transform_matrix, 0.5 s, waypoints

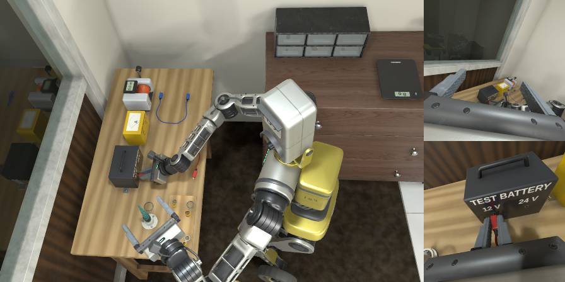R 586 136 55, 78 25 -58, 31 -95 0, 13. L 359 377 453, 88 -48 -7, -47 -88 10, 110. Base. Camera -36 609 1503, 25 -43 -87, -92 -37 -8
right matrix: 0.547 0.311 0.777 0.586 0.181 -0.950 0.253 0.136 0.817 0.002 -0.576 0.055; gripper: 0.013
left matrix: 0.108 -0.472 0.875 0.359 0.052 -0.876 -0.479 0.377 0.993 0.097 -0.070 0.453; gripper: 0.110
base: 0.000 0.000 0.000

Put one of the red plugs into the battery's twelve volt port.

right matrix: 0.548 0.314 0.775 0.596 0.182 -0.949 0.256 0.138 0.817 0.001 -0.577 0.055; gripper: 0.000
